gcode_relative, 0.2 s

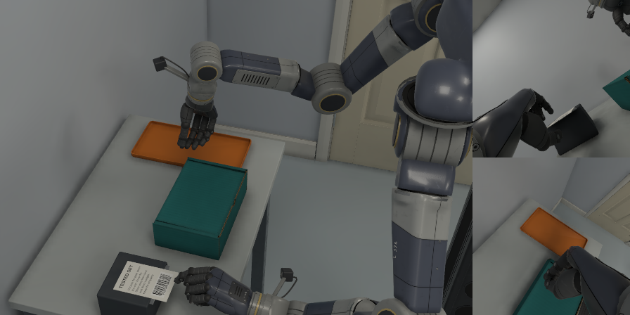R 589 -57 167, 17 50 -85, 8 -87 -49, 0, tips 14 39 124, 22 48 125, 4 49 125, -13 51 122, -28 53 109. L 470 282 83, 88 0 -47, -47 -1 -88, 21, tips 15 -21 124, 15 -72 125, 6 -43 74, -10 -41 66, -22 -39 59. Base. Camera 184 1006 1121, 19 -72 -66, -96 -26 1

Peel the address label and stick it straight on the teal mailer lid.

T1 G91 G1 X0.0 Y0.0 Z0.0 A0.0 B0.0 C0.0 S0.6
T2 G91 G1 X2.6 Y-0.1 Z0.1 A0.0 B0.0 C0.0 S19.4
T2 M100 (thumb) -0.2 -3.4 -0.5
T2 M100 (index) -0.2 2.4 0.0
